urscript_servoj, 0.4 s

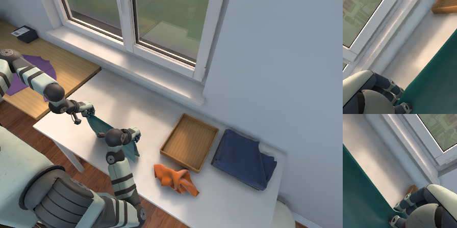R joints 13 26 141 134 -22 99 -158, 416 -121 203, 0 -1 -100, 100 4 0, 0, tips 14 39 102, 18 50 105, 3 49 105, -11 44 102. L joints 93 35 75 133 84 44 7, 414 137 204, 0 1 -100, -100 3 0, 1, tips 15 -36 102, 18 -51 106, 2 -49 105, -10 -44 102. Torso joints 842. Base. Camera 86 -461 1028, 55 25 -80, 50 -86 7
servoj([0.2226, 0.4538, 2.4557, 2.3385, -0.3763, 1.7289, -2.7490]) # right
rq_move(255) # right
set_thumb([0.014, 0.039, 0.102]) # right
set_index([0.018, 0.050, 0.105]) # right
set_middle([0.003, 0.049, 0.105]) # right
set_ring([-0.011, 0.044, 0.102]) # right
servoj([1.6154, 0.6182, 1.3145, 2.3290, 1.4680, 0.7728, 0.1294]) # left
rq_move(252) # left
set_thumb([0.015, -0.036, 0.102]) # left
set_index([0.018, -0.051, 0.106]) # left
set_middle([0.002, -0.049, 0.105]) # left
set_ring([-0.010, -0.044, 0.102]) # left
set_torso([0.842])
set_base([0.000, 0.000, 0.0000])

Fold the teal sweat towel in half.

servoj([0.2964, 0.5028, 2.3909, 2.4108, -0.4544, 1.8240, -2.7498]) # right
set_thumb([0.019, 0.071, 0.078]) # right
set_index([0.016, 0.024, 0.092]) # right
set_middle([0.004, 0.036, 0.098]) # right
servoj([1.7808, 0.5613, 1.2184, 2.4229, 1.4648, 0.6820, 0.2924]) # left
rq_move(254) # left
set_thumb([0.019, -0.070, 0.079]) # left
set_index([0.016, -0.024, 0.092]) # left
set_middle([0.004, -0.037, 0.099]) # left
set_ring([-0.010, -0.045, 0.102]) # left
set_base([0.000, 0.000, -0.0001])
